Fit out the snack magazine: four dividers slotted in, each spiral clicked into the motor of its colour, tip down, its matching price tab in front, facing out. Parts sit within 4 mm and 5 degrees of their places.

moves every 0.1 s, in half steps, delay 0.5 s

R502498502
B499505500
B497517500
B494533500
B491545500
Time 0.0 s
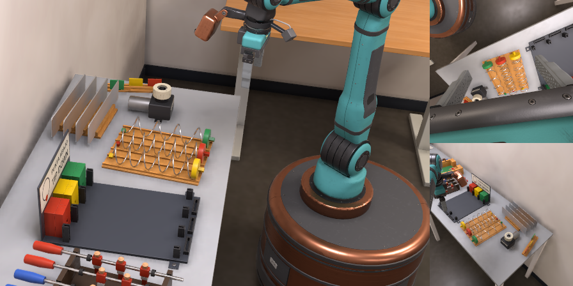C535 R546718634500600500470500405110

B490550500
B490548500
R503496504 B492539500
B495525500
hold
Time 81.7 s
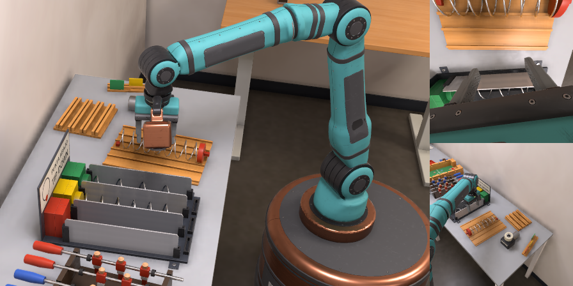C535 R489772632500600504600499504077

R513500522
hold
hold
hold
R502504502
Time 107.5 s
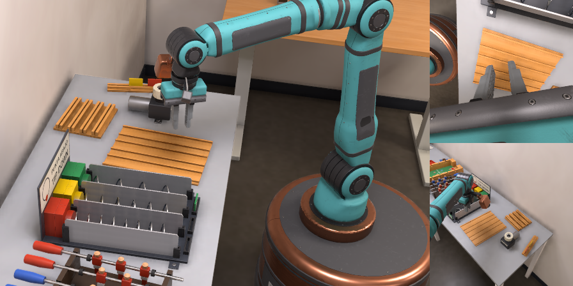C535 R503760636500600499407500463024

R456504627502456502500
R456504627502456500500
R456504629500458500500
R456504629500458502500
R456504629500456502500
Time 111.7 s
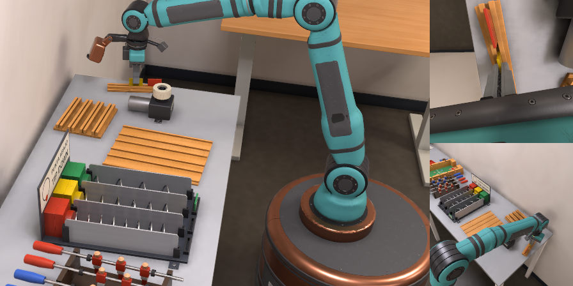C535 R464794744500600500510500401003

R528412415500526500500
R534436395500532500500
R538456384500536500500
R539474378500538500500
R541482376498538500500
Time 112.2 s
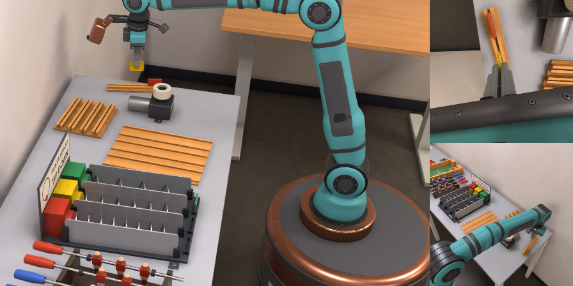C535 R465775742500600500508500400003

R540486374498538500500
R540490374498538500500
R540490374498538500500
R543490375498538498500
R543490375498538498500
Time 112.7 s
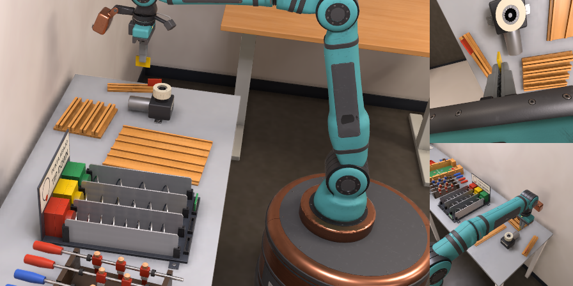C535 R472761720500600501483501401003

R541488376500538500500
R541488376500538500500
R541488376500540500500
R541490376498540500500
R541490376498538500500
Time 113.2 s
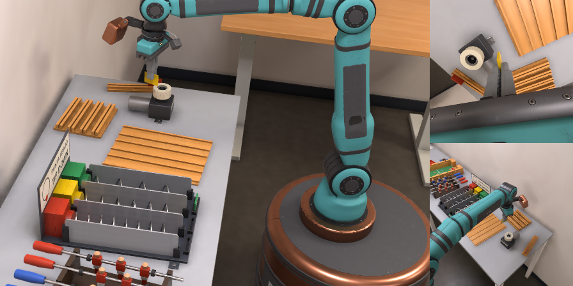C535 R480759691500600500455500411003

R541490376498538500500
R541490376498538498500
R541490376498538498500
R541488376498538498500
R541488376500538500500
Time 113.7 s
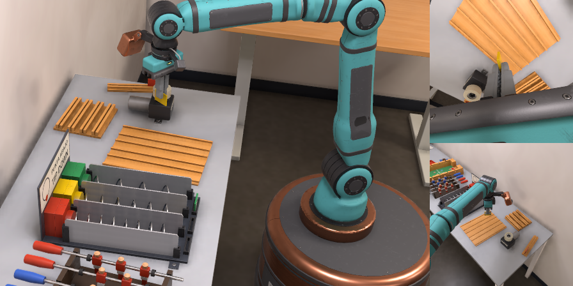C535 R489757663500600501430500429003

R541488376500540500500
R541490376500540500500
R541490376498538500500
R541494376498538498500
R541498376498538498500
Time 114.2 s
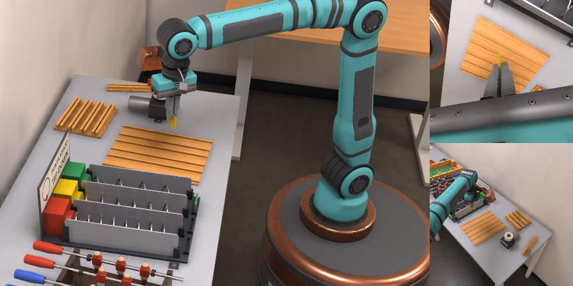C535 R498756634500600500412500453003

R539512378498538498500
R538530384498536500500
R533560402498530500500
R526586424500524500500
R516608456
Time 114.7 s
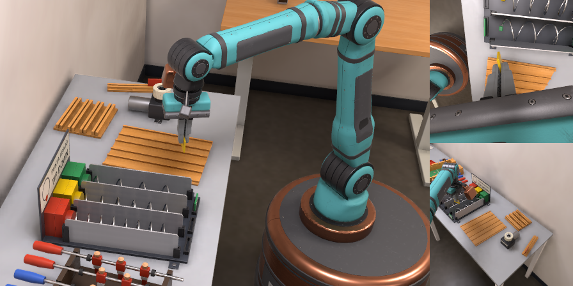C535 R507754606500600501402500482003

R508618480
R504610497498502500500
R502594502
R502566502
R502542502
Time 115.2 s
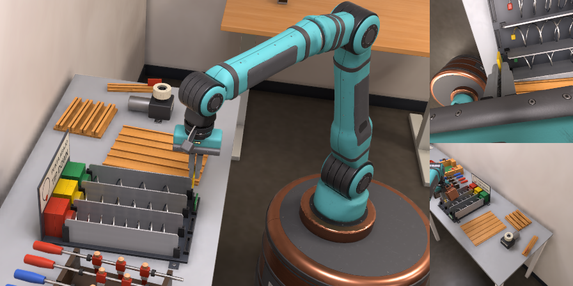C535 R514764582500600501400500508003

R502520502
hold
hold
hold
hold
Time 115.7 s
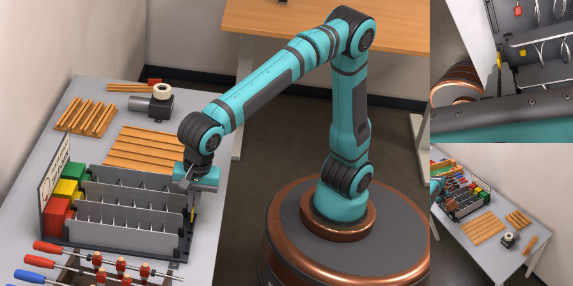C535 R515787579500600500401500511003

R500500502
R500504502
R502506502
R502508502
R502508502
R502508502
R502508500
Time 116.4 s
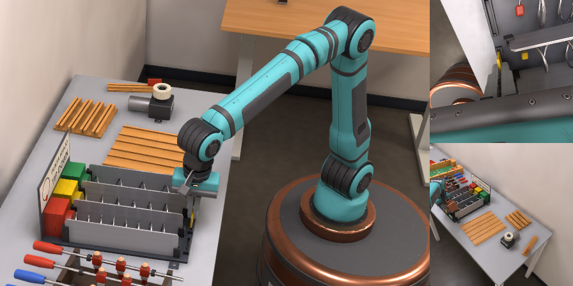C535 R515790579500600500401500511003

R502508500
R502508502
R502506502
hold
R502500502
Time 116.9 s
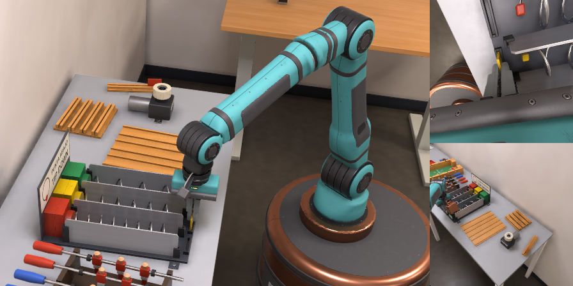C535 R515793579500600500401500511003

hold
hold
R502498502500500500512
hold
hold
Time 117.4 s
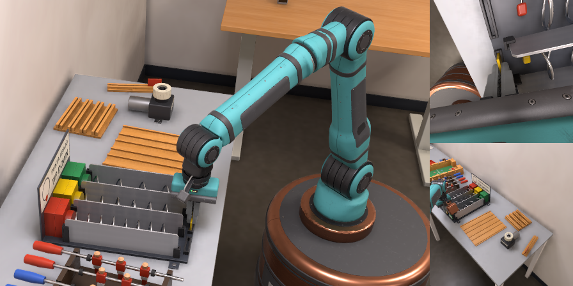C535 R515795579500600500401500511003

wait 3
R502484500
R502466500
R502434502
R503406504
R500382508500498500500
R498374519500494500500
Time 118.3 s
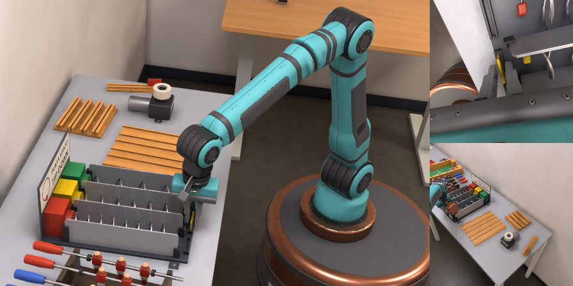C535 R515795579500600500401500511015

R493382546500486500500
R487402576500478500500
R480430604500468500500
R477454621500464500500
R477478629500460500500
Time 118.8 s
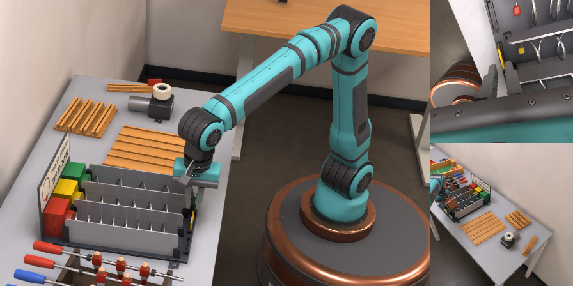C535 R515780579500600500401500510015

R476490633500460500509
R474500634500460502500
R474502634500460502500
R474502634500460502500
R476502635502460502500
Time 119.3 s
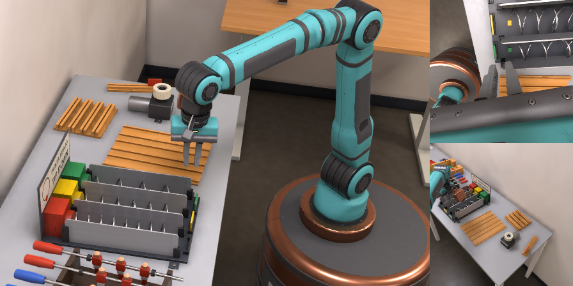C535 R511760596500600500400500492015

R474502636502460502500
R476504635502460500500
R474504634500460500500
R474504634500460502500
R474502634500458502500
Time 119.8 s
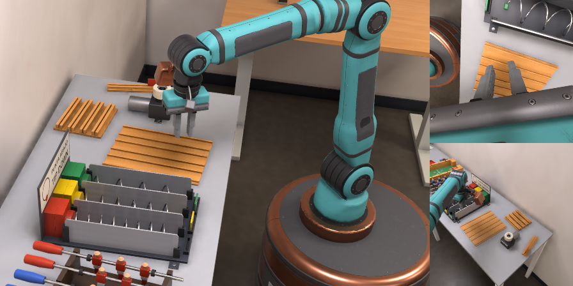C535 R504760629500600499409500458024

R474502634502458502500
R474504634502460502500
R474504636502460502500
R474504636500460502500
R474504636500460500500
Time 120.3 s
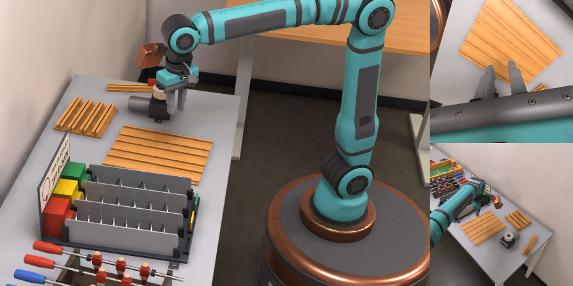C535 R499761656501600499425500434024

R474504634502460500500
R474502634502460502500
R474502634502460502500
R474504634500460502500
R474512634500460500500
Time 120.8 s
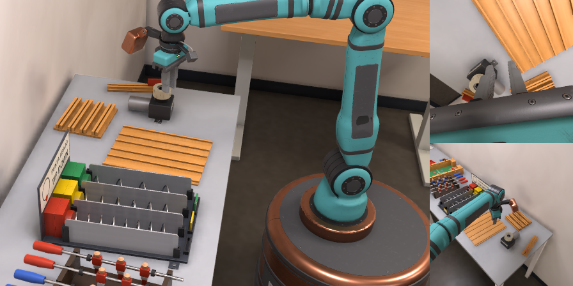C535 R492762686500600499449499414024

R475520631502460500500
R476538625502462500500
R478556613502466502500
R484570585500474502500
R491574557502482502500
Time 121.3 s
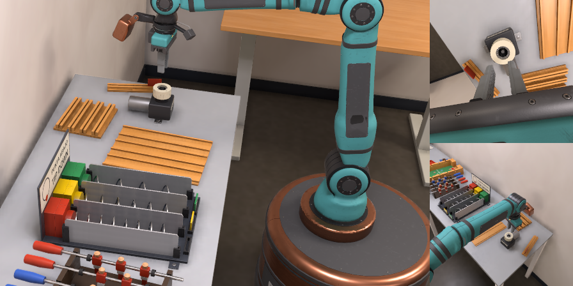C535 R486763716500600499479499402024

R496560529502490500500
R498542513
R500522502
R502508500
hold
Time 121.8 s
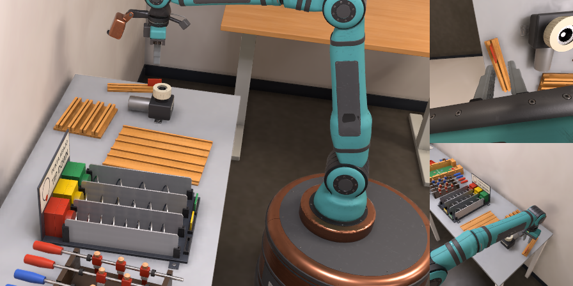C535 R480773742500600499507499400024

hold
hold
R502510498500500500494
R502524498500502500500
R502542498
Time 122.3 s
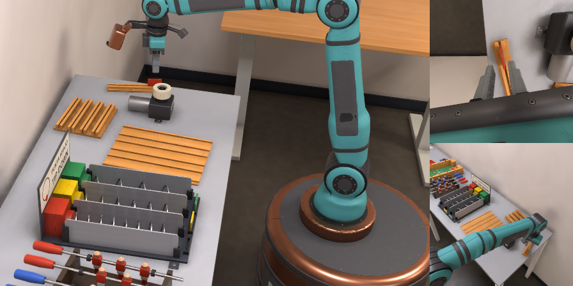C535 R480783746500600500511500401024

R502554500
R502550500
R502538500
R502518500
hold
hold
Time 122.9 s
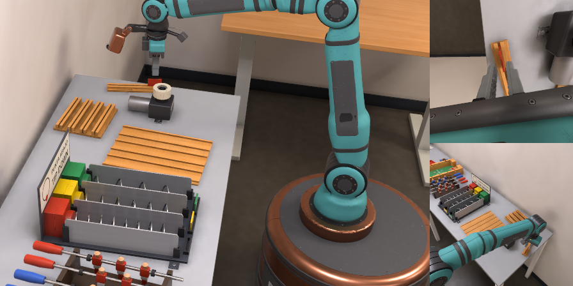C535 R480788746501600500510500401018

R502498500500500502482
hold
hold
hold
hold
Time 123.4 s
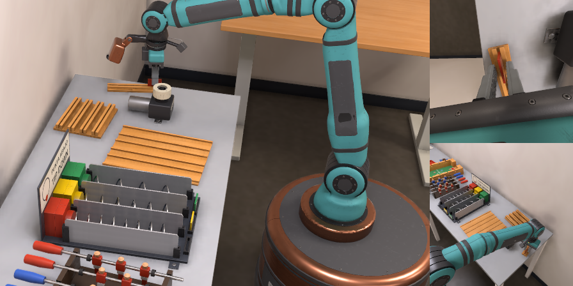C535 R480795746500600500510500401018

hold
R502484500
R502466500
R502434500
R502408498
R505386485500504500500
R507382466500510500500
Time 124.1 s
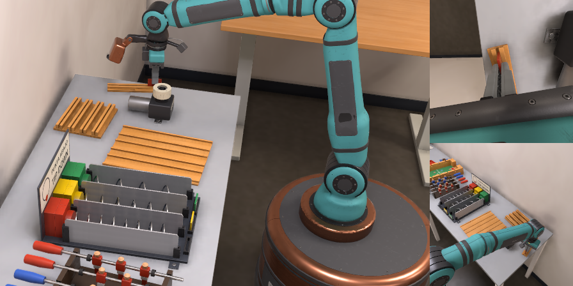C535 R480795746500600500510500401003

R513394434500518500500
R519414409500526498500
R522438387498530498500
R524458377498534500500
R525474371498536500500
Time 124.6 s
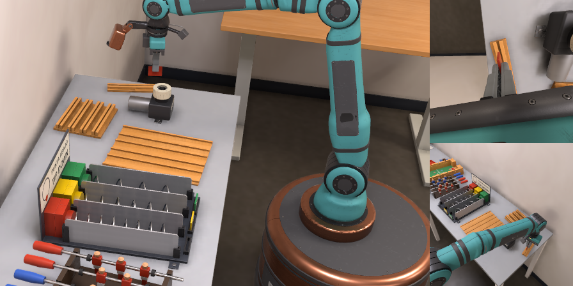C535 R480777744500600500509500400003

R525482369500536500500
R525488369500536500500
R525488369498536500500
R527488368498536500500
R527488368498536500500
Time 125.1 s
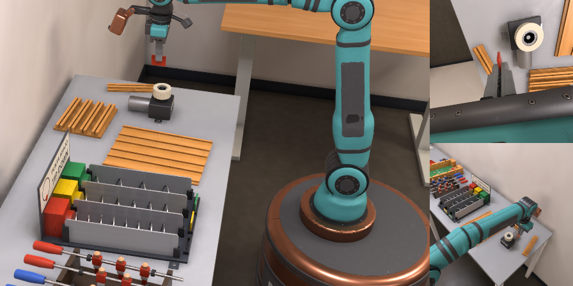C535 R484762722500600500487500401003

R527490368498536500500
R527490368498536500500
R525488369498536500500
R525488369500536500500
R525488371500536500500
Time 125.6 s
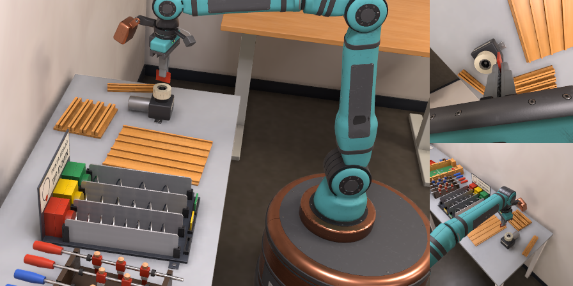C535 R489759692500600500460500409003

R527488370498536500500
R527488370498536498500
R525490369498536498500
R525490369498536498500
R525490369498536500500
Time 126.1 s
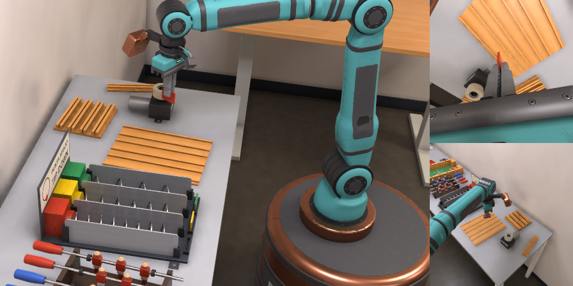C535 R494757665500600501438500422003

R527488370498536500500
R525488369500536500500
R525488369500536500500
R525490369500536498500
R527490370498536498500
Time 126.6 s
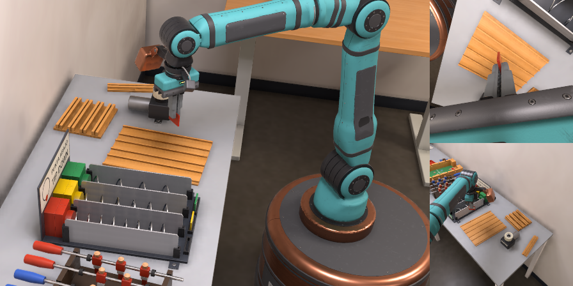C535 R499755636500600501418500443003

R525490371498536500500
R525492371498536500500
R525500371498536500500
R526514373498534498500
R525534379498532498500
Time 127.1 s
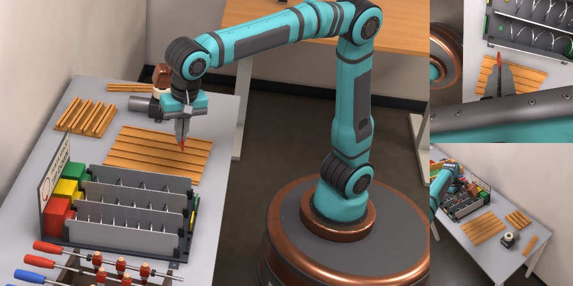C535 R505753606500600501405500468003

R521564400500528500500
R516590425500520500500
R510610457498512500500
R506620480
R504612497
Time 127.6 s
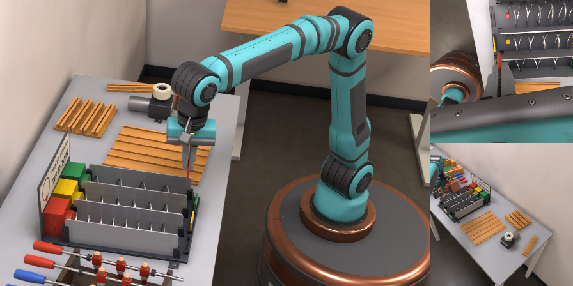C535 R510753576500600501400500496003

R502596502
R502570502
R502544502
R502522502
hold
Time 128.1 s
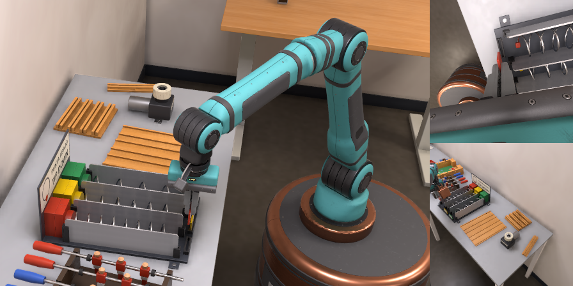C535 R513777560500600500401500511003

hold
hold
hold
R502500502
R502504502
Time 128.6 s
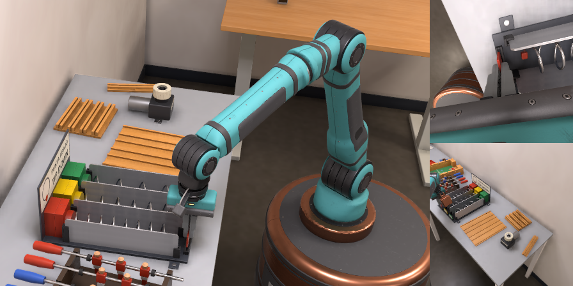C535 R513790560500600500401500511003

R502506502
R502508502
R502508502
R502508502
R502508500
R502508500
R502508502
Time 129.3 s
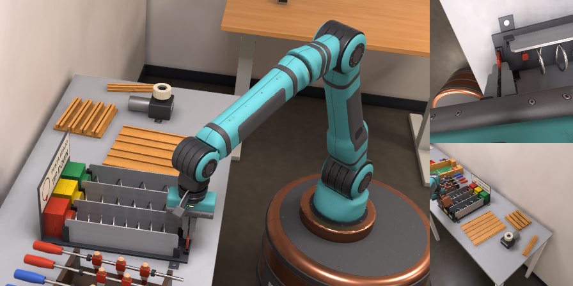C535 R513791561500600500401500511003

R502506502
hold
hold
R500498502500500500512
hold
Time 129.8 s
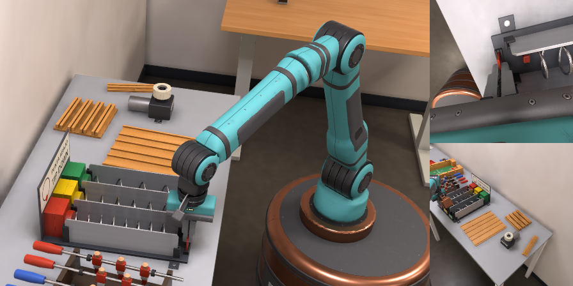C535 R513794560500600500401500511003

hold
hold
hold
hold
R502484500
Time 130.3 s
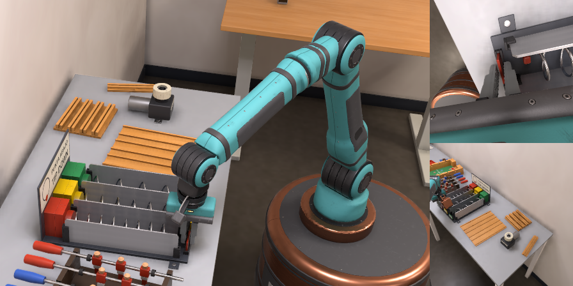C535 R513795561500600500401500511015

R504466499
R506434501
R510408500
R528390498
R550388496
R566400495
R568422495
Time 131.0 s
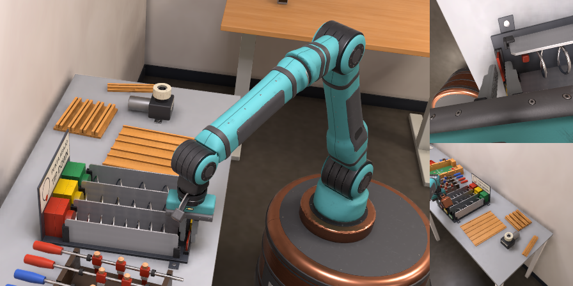C535 R513791560500600500401500511015

R554446495
R538464497
hold
R510492500
hold
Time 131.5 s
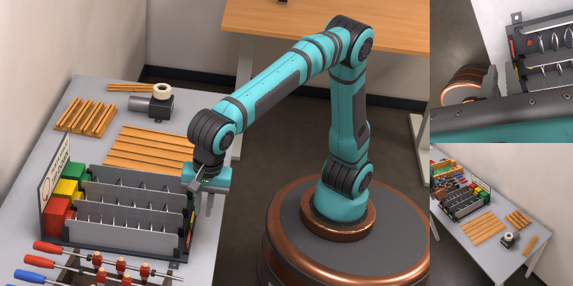C535 R523768559500600500401500511015

hold
R502496502
hold
hold
hold
